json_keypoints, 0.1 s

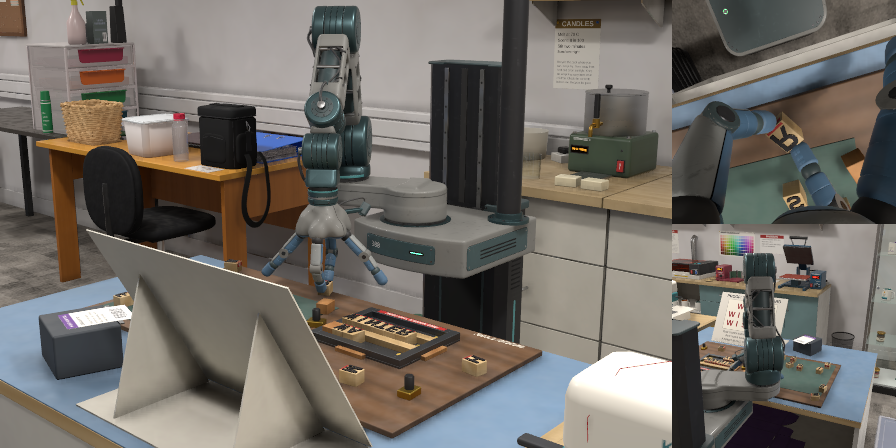R 350 -2 44, -1 0 -100, 88 47 -1, 29, tips 0 -24 157, 117 0 144, 0 24 158, -120 0 141. Base. Camera 1594 1189 585, -71 -66 -24, -68 73 -1
{"arm": {"points": [350.8, -1.6, 163.8, 328.4, -13.0, 44.0, 371.4, 10.0, 43.7], "thumb": [0.0, -24.1, 157.3], "index": [117.0, 0.0, 143.7], "middle": [0.0, 23.7, 157.7], "ring": [-120.4, 0.0, 141.5]}, "base": [0.0, 0.0, 0.000]}

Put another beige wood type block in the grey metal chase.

{"arm": {"points": [351.5, -0.9, 183.1, 335.6, -8.8, 63.3, 365.6, 7.1, 63.0], "thumb": [0.0, -22.1, 157.1], "index": [116.1, 0.0, 144.3], "middle": [0.0, 20.2, 156.2], "ring": [-120.9, 0.0, 141.3]}}
